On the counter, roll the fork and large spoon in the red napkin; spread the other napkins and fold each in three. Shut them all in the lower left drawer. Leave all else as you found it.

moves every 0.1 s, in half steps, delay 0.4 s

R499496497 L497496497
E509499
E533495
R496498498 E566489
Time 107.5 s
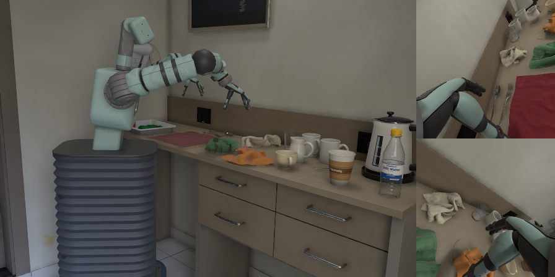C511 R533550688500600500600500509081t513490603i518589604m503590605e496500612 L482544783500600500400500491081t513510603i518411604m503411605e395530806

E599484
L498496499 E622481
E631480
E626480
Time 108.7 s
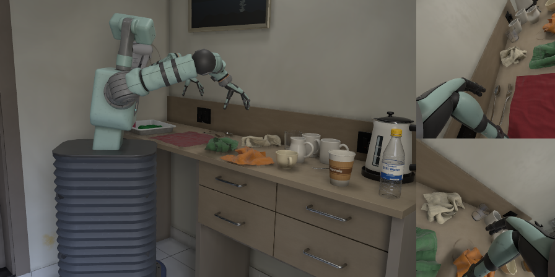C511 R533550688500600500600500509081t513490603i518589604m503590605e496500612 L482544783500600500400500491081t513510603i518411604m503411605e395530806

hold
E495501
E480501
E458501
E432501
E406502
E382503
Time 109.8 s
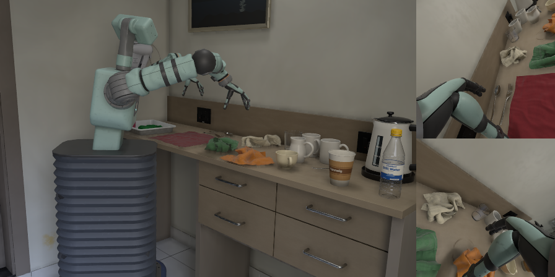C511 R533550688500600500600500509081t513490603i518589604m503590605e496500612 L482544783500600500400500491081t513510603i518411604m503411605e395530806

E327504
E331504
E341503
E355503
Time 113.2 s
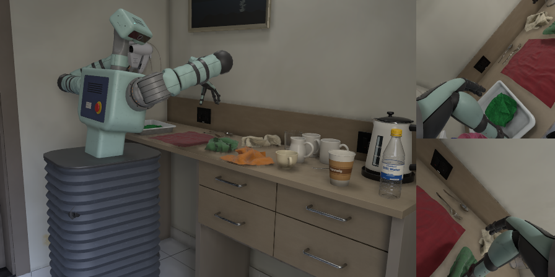C511 R501550734500600500576500565081t513490603i518589604m503590605e514500650 L404544781500600500424500435081t513510603i518411604m503411605e320530749

hold
hold
hold
hold
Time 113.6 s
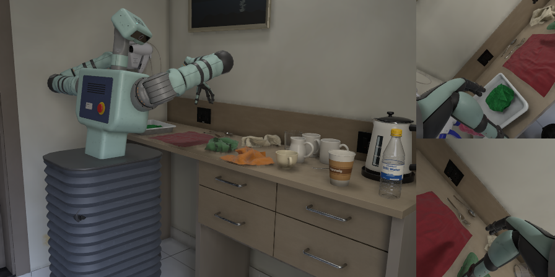C511 R496550736500600500572500569081t513490603i518589604m503590605e514500654 L397544778500600500428500431081t513510603i518411604m503411605e316530742

hold
hold
hold
E501500
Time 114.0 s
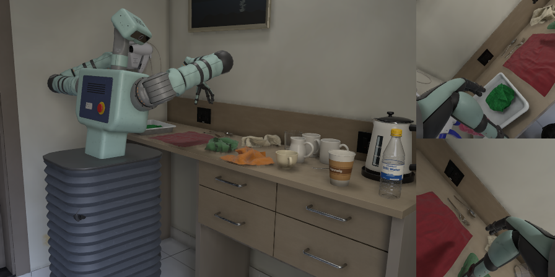C511 R496550736500600500572500569081t513490603i518589604m503590605e515500653 L397544779500600500428500431081t513510603i518411604m503411605e315530743

E514501
E540502
E573503
E605505
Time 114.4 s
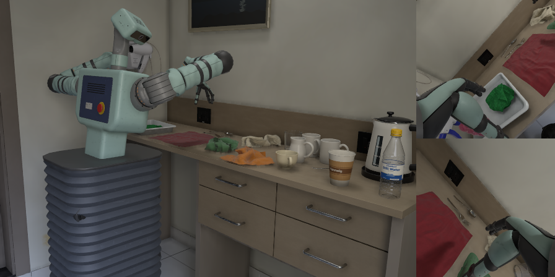C511 R496550737500600500572500569081t513490603i518589604m503590605e515500653 L397544779500600500428500431081t513510603i518411604m503411605e316530743

E628506
E640506
E640506
E626506
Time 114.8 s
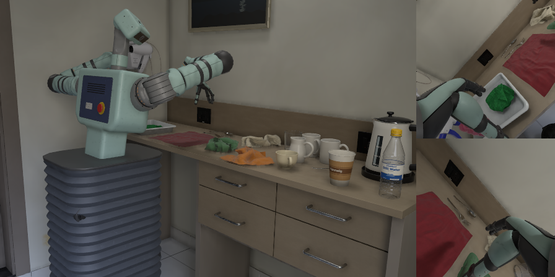C511 R496550736500600500572500569081t513490603i518589604m503590605e515500653 L397544779500600500428500431081t513510603i518411604m503411605e316530743

E601505
E566503
hold
hold
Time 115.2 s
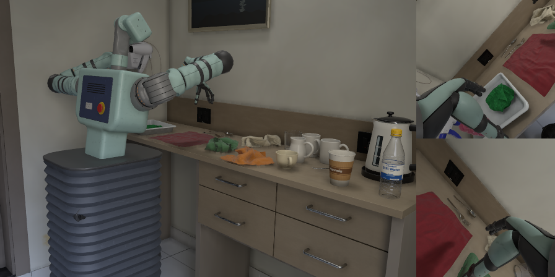C511 R496550736500600500572500569081t513490603i518589604m503590605e515500653 L397544779500600500428500431081t513510603i518411604m503411605e316530743

hold
hold
hold
hold
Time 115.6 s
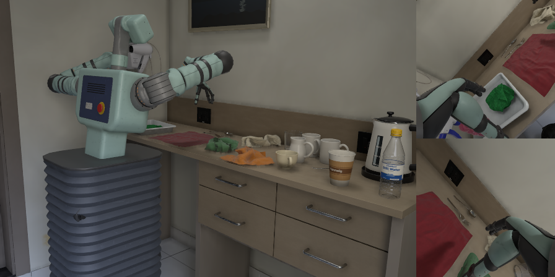C511 R496550736500600500572500569081t513490603i518589604m503590605e515500653 L397544779500600500428500431081t513510603i518411604m503411605e316530743

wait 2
R495500497502500506500
R485506497503502513500e501504502
R476510500505504522500e500500500
R464514502506508532500e502502499
R453514501508510540500e503506500
R443516501509514550500e507512496
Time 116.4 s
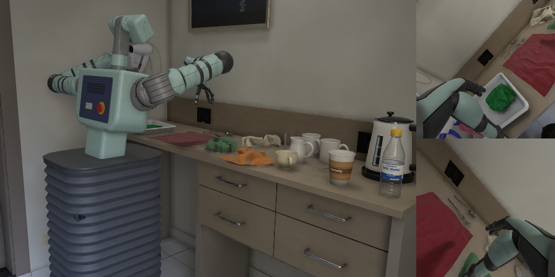C511 R495550736497600501572502569081t513490603i518589604m503590605e515500653 L397544779500600500428500431081t513510603i518411604m503411605e316530743

R436510502508520562500e508508493
R428502502507528573500e506506495
R422492504505536583500e509510492
R421478507502542591500e509514495
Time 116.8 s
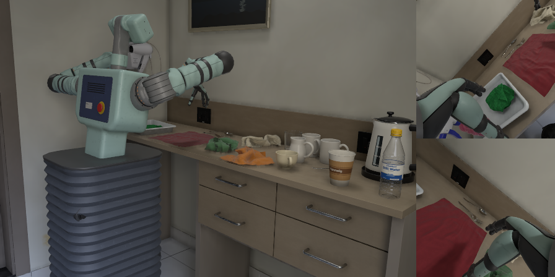C511 R485554738471595507574518564081t513490603i518589604m503590605e516501653 L397544779500600500428500431081t513510603i518411604m503411605e315530743

R428464512497550600500e511512491
R441446517490560611500e509510492
R457430524485566621500e511514491
R477416528480570630500e514520488
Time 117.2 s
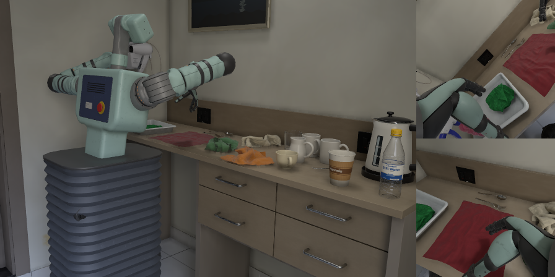C511 R467553740427565523566557549081t513490603i518589604m503590605e517503651 L397544779500600500428500431081t513510603i518411604m503411605e315530742

R504404529475572640500e515524487
R531404526470572650500
R555412518467570655500
R576430508466568659500
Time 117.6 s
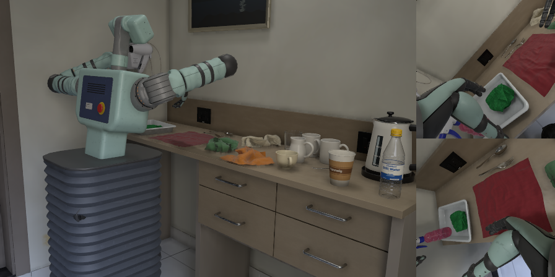C511 R455539746420497560512597521081t513490603i518589604m503590605e519504649 L397544779500600500428500431081t513510603i518411604m503411605e315530742

R588454495467566661500e519530479
R594482480469564656500e517526477
R590510467472562648500e516526478
R581532454473564640500e513526481
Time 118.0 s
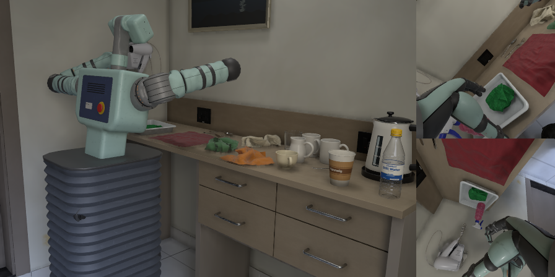C511 R466518753496463593422559520081t513490603i518589604m503590605e523509644 L397544779500600500428500431081t513510603i518411604m503411605e315530742

R568548441475564627500e513522478
R553554430478564612500e511520480
R540556421479564598500e510520481
R529554417480560584500
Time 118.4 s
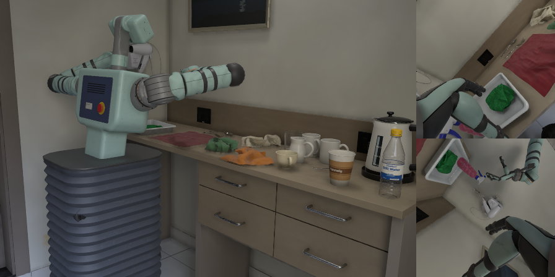C511 R489519748555522581427466559081t513490603i518589604m503590605e527514639 L397544779500600500428500431081t513510603i518411604m503411605e316530743

R522548418481558569500e507516483
R515540419482554555500e507512483
R511530424483548541500e504508489
R507522431485540531500e504508489
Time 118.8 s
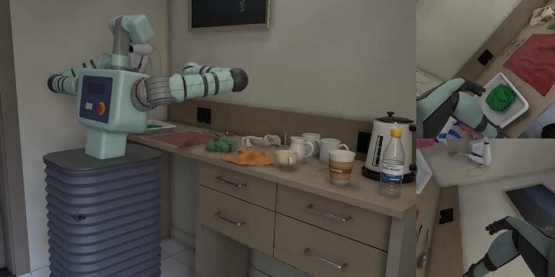C511 R499534732543577547502447585081t513490603i518589604m503590605e529518634 L397544779500600500428500431081t513510603i518411604m503411605e315530743

R504516441488534523500e505506488
R504510449490528516500e503506492
R504506459492522512500e503506492
R502504469494516508500e502506496
